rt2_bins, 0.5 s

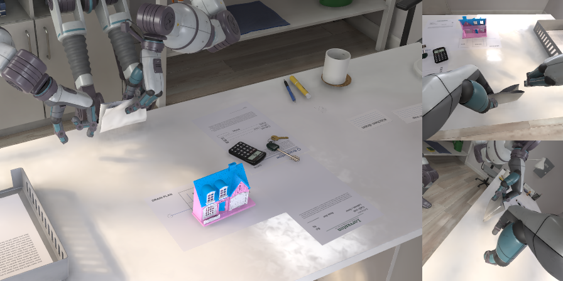R 702 -347 65, 7 0 -100, 4 100 1, 31, tips 21 22 153, 22 93 155, 9 54 93. L 659 -179 87, -28 -50 -82, -90 -17 41, 0, tips 22 -52 153, 24 -71 156, 9 -56 79. Camera 2104 -780 1106, -69 42 -59, 49 87 5

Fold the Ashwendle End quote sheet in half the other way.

0 128 128 128 128 128 128 188 128 128 128 128 128 128 128 128 128 168 128 104 127 187 129 255 128 128 128 128 128 128 128 128 128
